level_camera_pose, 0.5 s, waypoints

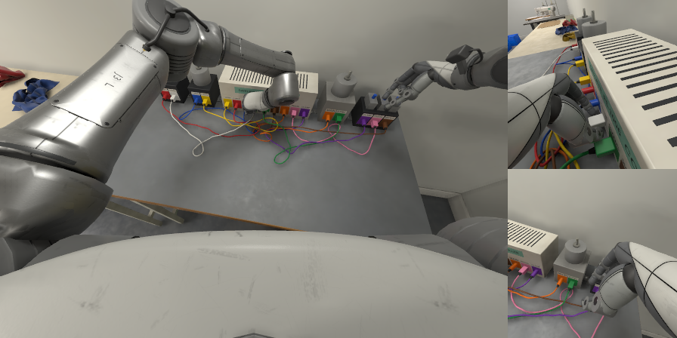R 391 343 410, -33 94 9, 26 0 96, 13, tips 15 30 134, 17 71 135, 7 47 80, -11 43 71. L 2 524 572, 5 90 44, 99 0 -12, 13, tips 15 -30 135, 16 -72 136, 7 -47 77, -11 -43 71. Base. Head 0 62. Camera 1389, 0 88 47, 100 0 0
R598586352467594509526500596013t500500500i500500500m500500500r500500500 L501631393505590544599500488013t500500500i500500500m500500500r500500500 B500500500 E500500

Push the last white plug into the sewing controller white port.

Rt500499499i500500501r500499500 L500627388505590544599500488013m500500503
